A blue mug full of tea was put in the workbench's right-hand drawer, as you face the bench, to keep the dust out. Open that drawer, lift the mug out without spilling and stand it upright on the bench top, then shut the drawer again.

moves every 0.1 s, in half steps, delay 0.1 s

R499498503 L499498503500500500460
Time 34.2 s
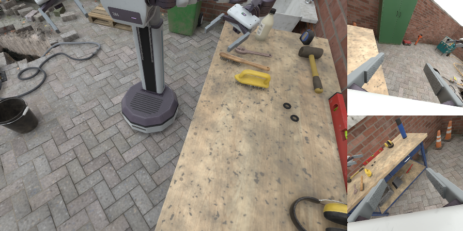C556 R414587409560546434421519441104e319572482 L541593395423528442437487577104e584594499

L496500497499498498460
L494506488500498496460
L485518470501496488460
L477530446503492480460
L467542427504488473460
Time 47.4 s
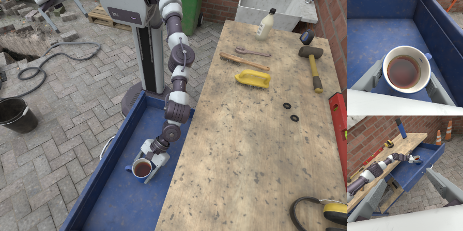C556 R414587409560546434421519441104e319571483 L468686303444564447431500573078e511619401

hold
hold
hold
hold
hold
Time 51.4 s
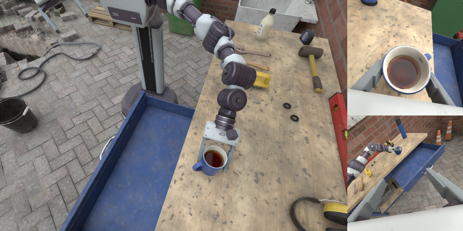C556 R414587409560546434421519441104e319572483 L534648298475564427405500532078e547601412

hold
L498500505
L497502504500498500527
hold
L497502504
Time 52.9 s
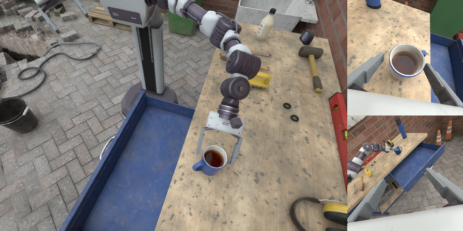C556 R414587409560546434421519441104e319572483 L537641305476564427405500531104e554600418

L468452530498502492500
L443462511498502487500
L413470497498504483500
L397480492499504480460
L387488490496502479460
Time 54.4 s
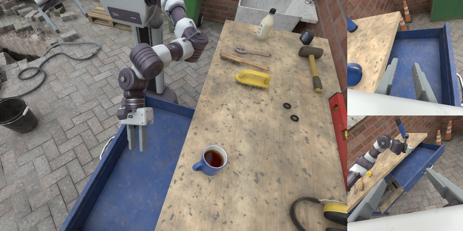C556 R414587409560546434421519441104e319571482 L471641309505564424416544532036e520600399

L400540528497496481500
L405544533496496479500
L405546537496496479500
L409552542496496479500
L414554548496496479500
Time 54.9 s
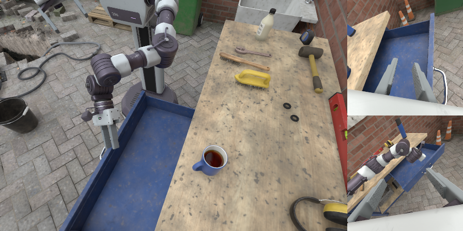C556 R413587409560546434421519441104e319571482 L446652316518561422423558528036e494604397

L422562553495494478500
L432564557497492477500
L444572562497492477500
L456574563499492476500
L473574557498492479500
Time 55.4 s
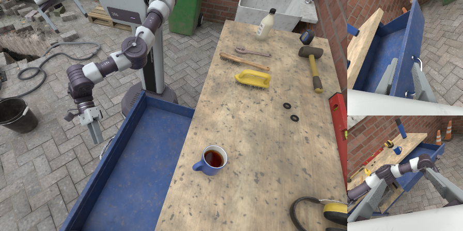C556 R413587409560546434421519441104e319571482 L429669328533554422435573523036e466613404

L485566546499494480500
L503558523500496487500
L513550503500498491500
L522540477500498496500
L524530468499500498464
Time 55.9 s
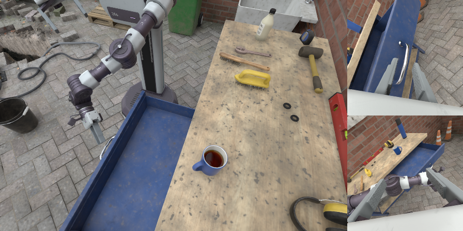C556 R413587409560546434421519441104e319571482 L427684334544548424444581520036e452621413

L520518469
L515510481
L509504491
hold
hold
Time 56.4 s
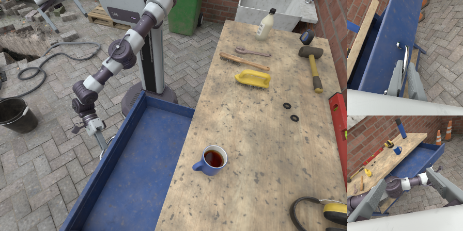C556 R413587409560546434421519441104e319571482 L430688328544547424445581519012e450623415

hold
hold
hold
L512500501
L525500496
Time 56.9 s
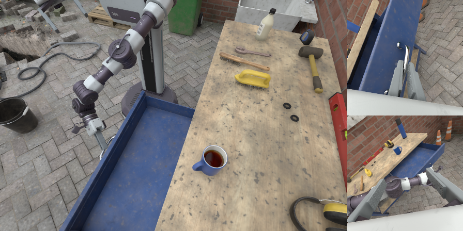C556 R413587409560546434421519441104e319572482 L430688328544548424445581519012e450623415

L550500488501498497500
L580500477
L612500465501496493500
L633500457501494493500
L639500456500494491500
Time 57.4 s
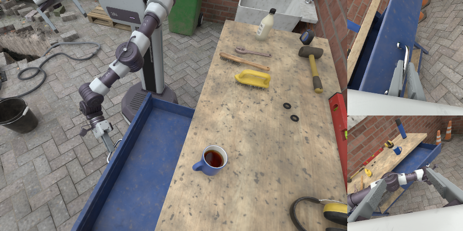C556 R413587409560545434421519441104e319571482 L441688324544547424446582519012e459623409

L634500459500494491500
L627498462500494491500
L623498464501492493500
L627498462501492493500
L629498462500494491500
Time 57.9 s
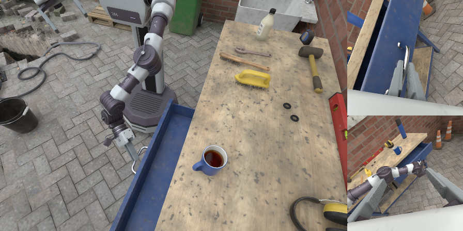C556 R413587409560545434421519441104e319571482 L468688315549545425450585518012e478621402

L630498461500494491500
L629498462500494491500
L625498463501492493500
L620498466501494493500
L606498471499494494500
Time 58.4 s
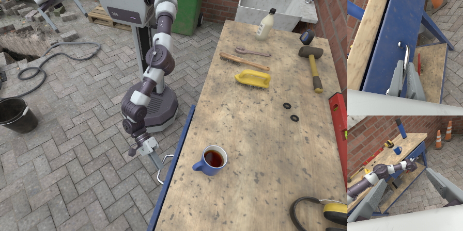C556 R413587409560545434421519441104e319571482 L495688305553542426454587517012e491620400

L592498478
L571498484
L557498489
L544498493
L535498498
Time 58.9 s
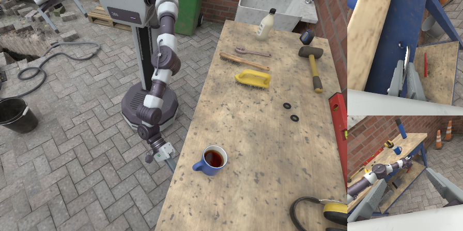C556 R413587409560546434421519441104e319572482 L511688300555541427455588516011e497620400

hold
L516498505
hold
hold
hold
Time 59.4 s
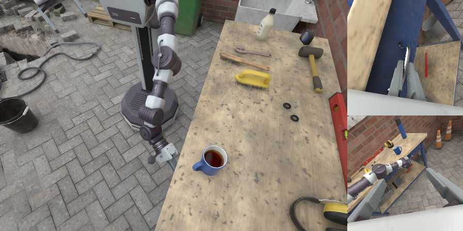C556 R413587409560546434421519441104e319571483 L513688299555541427455588516011e498621400

L509496504502498499525
L504496507
L498492514
L487488522
L475478535
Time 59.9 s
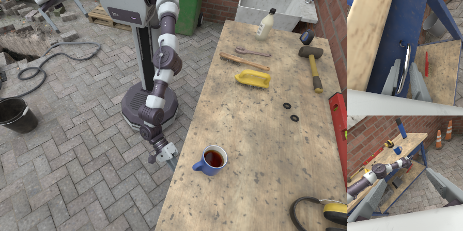C556 R414587409560546435422519441104e319571482 L513687301555541428456588516028e498620400

L456472547500500500540
L437464557500498500540
L425462560500498500540
L427462555500498500540
L438468545500500500540
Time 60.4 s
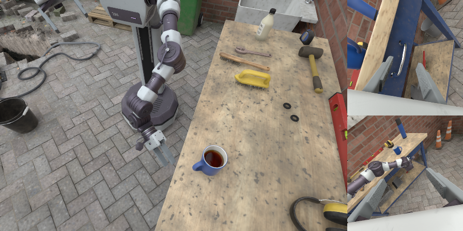C556 R413587409560546434421519441104e319572483 L499680312555541427456588516062e502614399

L455478532500500500537
L472486521
L487492514
hold
hold
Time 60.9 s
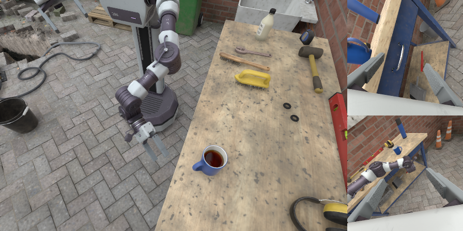C556 R413587409560546434421519441104e319572482 L491676317555541427456588516104e499615399

hold
hold
hold
L501500502
hold
L501500502
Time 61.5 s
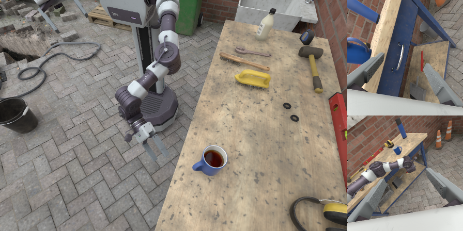C556 R414587409560546434421519441104e319571482 L491676317555541427456588516104e499615399

hold
hold
hold
hold
hold
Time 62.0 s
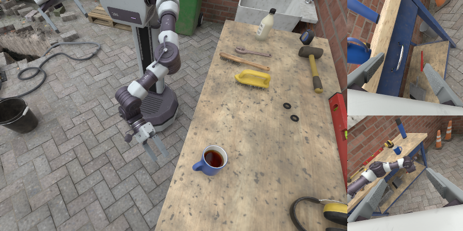C556 R414587409560546434421519441104e319571482 L491677317555541427456588516104e498615399

hold
hold
hold
hold
hold
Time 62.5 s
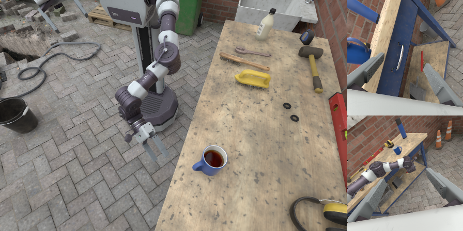C556 R414587409560546434421519441104e319571482 L491677317555541427456588516104e498615399

done
